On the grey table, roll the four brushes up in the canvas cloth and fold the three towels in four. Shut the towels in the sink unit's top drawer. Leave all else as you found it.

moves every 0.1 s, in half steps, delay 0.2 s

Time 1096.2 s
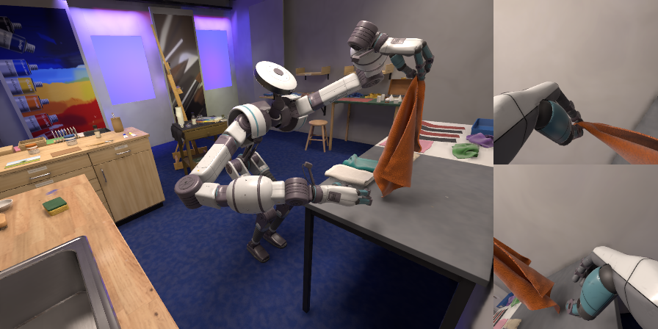C524 R599620430572531562565500424040t521528653i530588654m506588654e434620453 L658522462560580496456537582000t523454654i532436655m505442653e670528578

hold
hold
hold
hold
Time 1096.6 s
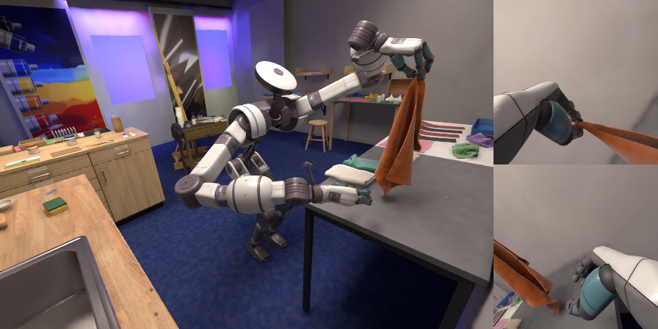C524 R599620430572531562565500424040t521528653i530588654m506588654e434620453 L658522462560580496456537582000t523454654i532436655m505442653e670528578

hold
hold
hold
hold
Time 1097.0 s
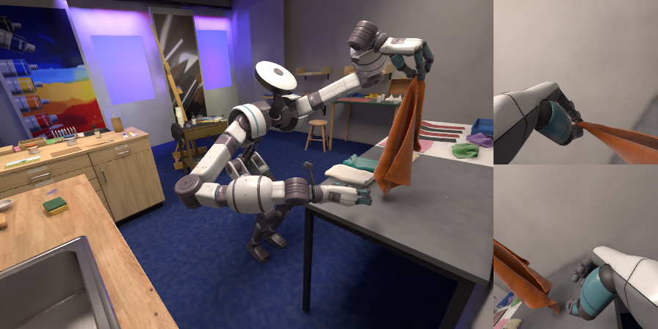C524 R599620430572531562565500424040t521528653i530588654m506588654e434620453 L658522462560580496456537582000t523454654i532436655m505442653e670528578

hold
hold
hold
hold
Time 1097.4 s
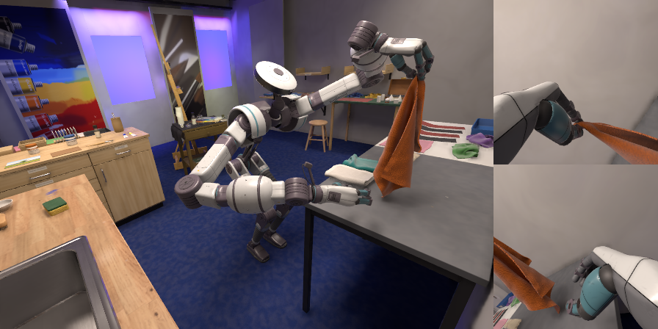C524 R599620430572531562565500424040t521528653i530588654m506588654e434620453 L658522462560580496456537582000t523454654i532436655m505442653e670528578

hold
hold
hold
R505498512500508500500t500498500i500502500m500502500
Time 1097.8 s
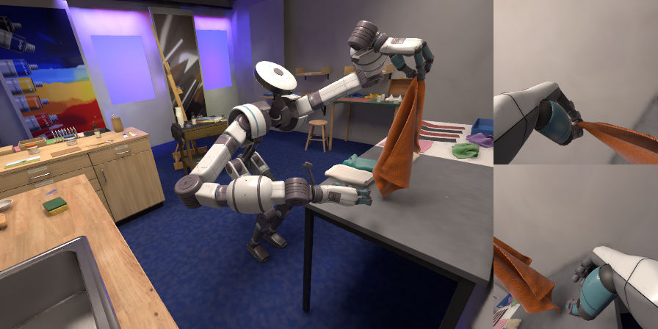C524 R599620430572531562565500424040t521528653i530588654m506588654e434620453 L658522462560580496456537582000t523454654i532436655m505442653e670528578

R510496525502518498500
R512492533502520496500
R510492535500518496500
R510492533500516498500
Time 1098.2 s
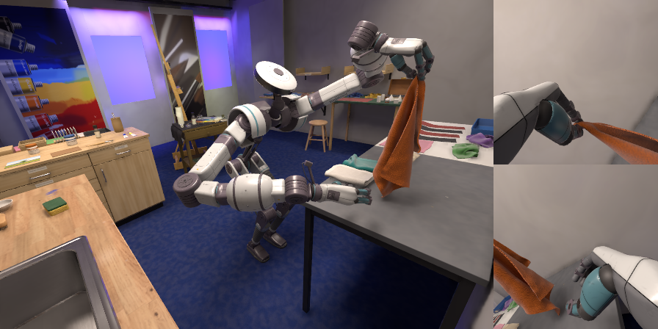C524 R601620432577530556559500419043t521527653i530590654m506589654e432615452 L658522461560580496456537582000t523454654i532436655m505442653e670528578

R512496531502516498500 L500500498
R512494527502518498500
R514492533502522496500e522590526
R517490541502528496500e538614535
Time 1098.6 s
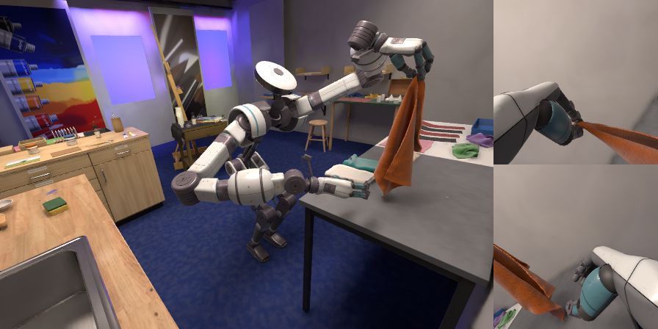C524 R603619438584528546548500412043t521526653i530590654m506590654e432622454 L658522462560580496456537582000t523454654i532436655m505442653e670528578

R519490547502534494500e557630544
R521488546502536494500
R525492538500534496500
R532496530500532496500
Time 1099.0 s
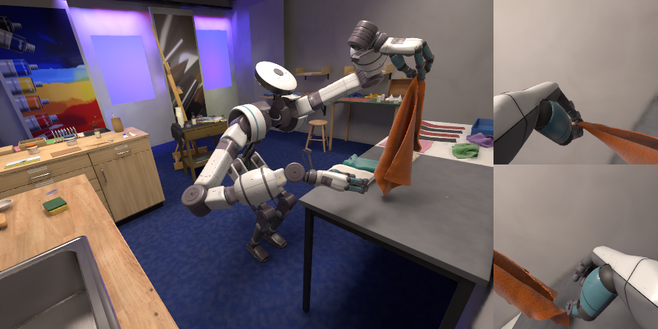C524 R607616446593525528529500404043t521526653i530590654m506590654e442646462 L658522462560580496456537582000t523454654i532436655m505442653e670528578

R536500529500530496500e605594540
R538500529500530498500e610582538
R540500529500530498500e613572540
R540500529500530498500
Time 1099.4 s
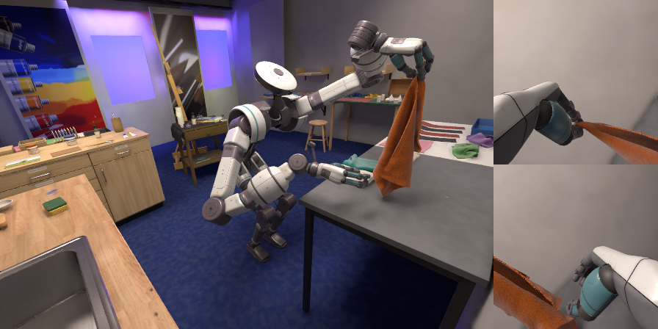C524 R612615451597523509509500400043t521526653i530590654m506590654e457661469 L658522461560580496456537582000t523454654i532436655m505442653e670528577

R540500529500528498500
R540500527500528498500
R539504517500518500500e586528530
R540508505500508500500e553508510
